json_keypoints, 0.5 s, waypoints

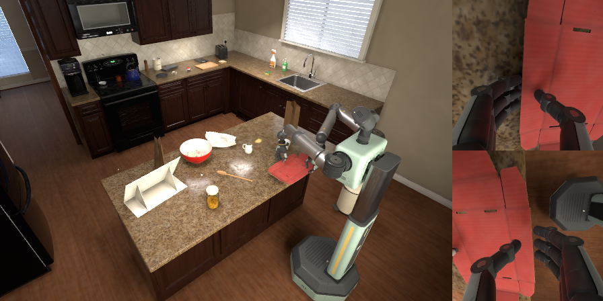R 378 -62 970, 17 0 -99, -98 -1 -17, 20, tips 0 -20 145, 23 18 147, 0 18 147, -23 18 146. L 616 -8 938, -14 1 -99, -99 -1 14, 20, tips 0 20 145, 23 -18 147, 0 -18 146, -23 -18 147. Base. Camera -440 1450 2303, 63 -51 -59, -63 -78 0
{"right": {"points": [357.5, -62.0, 1087.9, 397.7, -61.3, 973.1, 358.7, -61.8, 966.3], "thumb": [0.0, -19.8, 145.4], "index": [23.0, 17.9, 146.8], "middle": [0.0, 17.5, 146.6], "ring": [-23.0, 17.7, 146.5]}, "left": {"points": [632.9, -8.8, 1056.4, 596.6, -8.1, 940.3, 635.9, -7.8, 934.8], "thumb": [0.0, 19.6, 144.6], "index": [23.0, -18.0, 146.6], "middle": [0.0, -17.8, 146.4], "ring": [-23.0, -17.6, 146.5]}, "base": [0.0, 0.0, 0.000]}

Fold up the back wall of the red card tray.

{"right": {"points": [358.5, -62.0, 1087.6, 398.5, -61.4, 972.7, 359.6, -61.8, 966.0], "thumb": [0.0, -19.6, 145.1], "index": [23.0, 17.6, 146.9], "middle": [0.0, 17.9, 146.9], "ring": [-23.0, 18.0, 146.6]}, "left": {"points": [633.8, -8.9, 1055.8, 597.1, -8.2, 939.8, 636.9, -7.8, 934.2], "thumb": [0.0, 19.4, 144.9], "index": [23.0, -17.7, 146.0], "middle": [0.0, -17.8, 146.1]}, "base": [-4.8, 0.0, 0.000]}
